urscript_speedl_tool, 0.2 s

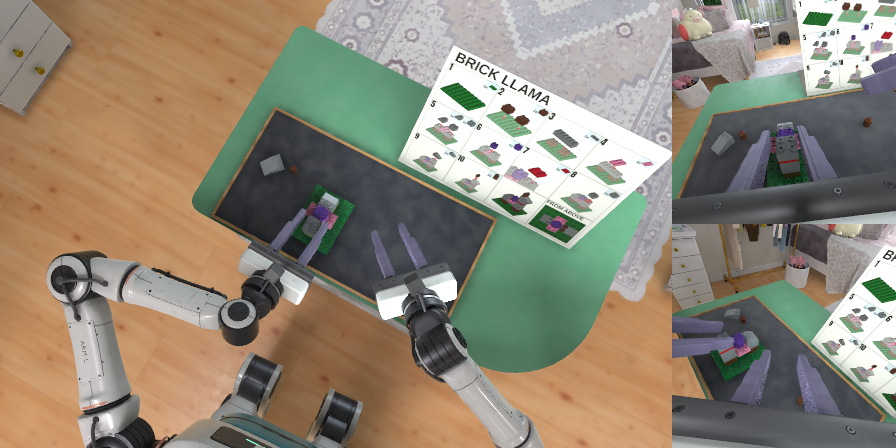R 95 912 143, -22 62 76, 96 0 28, 41. L -54 964 177, 43 52 74, 87 0 -50, 41. Camera 1877, -1 98 18, 100 1 0

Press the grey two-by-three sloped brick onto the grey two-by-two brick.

speedl(in_tool([0.000, 0.000, 0.000, 0.00, 0.00, 0.00]), a=5) # right
rq_move(173) # right
speedl(in_tool([0.092, -0.085, -0.005, -0.33, -0.03, 0.18]), a=5) # left
rq_move(163) # left
